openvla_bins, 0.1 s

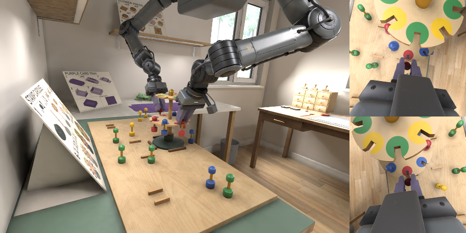R -67 -38 859, 22 95 -23, -87 8 -49, 19. L 28 8 699, -31 69 65, 87 -7 49, 19. Base. Camera 335, 6 -97 -25

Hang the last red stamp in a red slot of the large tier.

130 130 124 129 129 129 46 126 128 132 128 128 128 47 128 128 128
